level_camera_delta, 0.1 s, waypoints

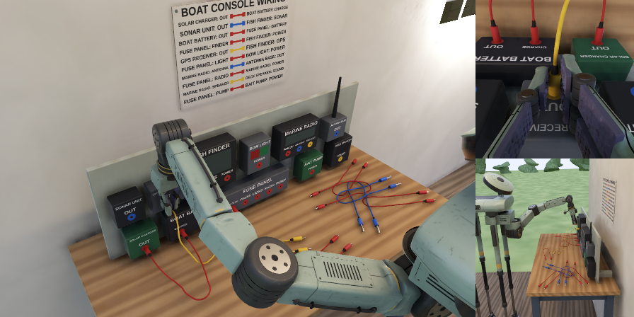R -176 665 756, -13 98 18, -82 0 -58, 11. Base. Camera 853, 0 56 83, 100 -1 0

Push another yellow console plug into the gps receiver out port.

R502500498500499500489 B500500500
